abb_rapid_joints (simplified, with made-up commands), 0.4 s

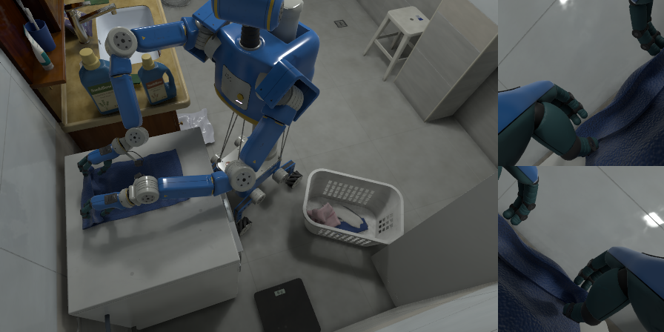R joints 100 37 -119 92 -154 73 -52, 730 -126 890, 55 -19 -82, 77 -26 58, 33, tips 15 22 125, 21 70 126, 4 70 125. L joints 51 19 -27 67 31 -32 8, 805 24 888, 51 -26 -82, -73 37 -57, 33, tips 15 -23 124, 21 -72 125, 4 -71 125. Torso joints 527. Base. Camera 738 655 1909, -38 -34 -86, -72 70 4
T_ROB_R: MoveAbsJ [100.3,37.0,-118.8,92.5,-153.6,72.6,-51.7], v10, fine, tool0;
T_ROB_R: g_MoveTo 32.9;
T_ROB_R: Set_thumb [15.3,22.3,124.5];
T_ROB_R: Set_index [21.0,70.2,125.7];
T_ROB_R: Set_middle [4.0,70.3,125.2];
T_ROB_L: MoveAbsJ [50.7,18.9,-27.3,66.7,31.4,-31.9,8.2], v10, fine, tool0;
T_ROB_L: g_MoveTo 33.5;
T_ROB_L: Set_thumb [15.0,-22.6,124.1];
T_ROB_L: Set_index [21.0,-71.5,124.9];
T_ROB_L: Set_middle [3.9,-70.7,125.1];
Set_torso [527.4];
Set_base [0.0,0.0,0.0];

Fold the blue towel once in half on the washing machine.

T_ROB_R: MoveAbsJ [106.8,40.4,-117.1,99.6,-145.5,73.2,-55.1], v150, fine, tool0;
T_ROB_R: g_MoveTo 32.0;
T_ROB_R: Set_thumb [15.6,22.5,124.7];
T_ROB_R: Set_index [21.0,69.6,125.2];
T_ROB_R: Set_middle [3.9,70.0,125.7];
T_ROB_L: MoveAbsJ [50.6,22.9,-25.8,77.5,31.9,-44.4,11.5], v150, fine, tool0;
T_ROB_L: g_MoveTo 32.9;
T_ROB_L: Set_thumb [15.0,-22.9,124.3];
T_ROB_L: Set_index [21.0,-70.5,125.3];
T_ROB_L: Set_middle [4.0,-70.2,125.0];
Set_base [0.0,-0.1,0.0];
